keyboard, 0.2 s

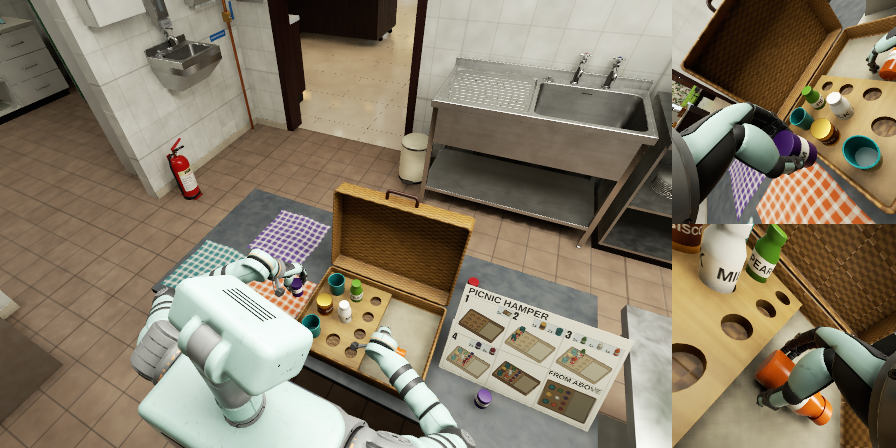R 95 1112 560, -8 100 3, 39 1 92, 60, tips 13 3 105, 18 75 105, 3 75 105. L -165 912 664, 0 100 0, -69 0 -73, 29, tips 13 -17 104, 20 -59 105, 3 -60 105. Base. Camera 1944, -3 70 71, 100 5 0

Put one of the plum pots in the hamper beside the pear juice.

R> d5 s2 i2 e1 j5 L> x15
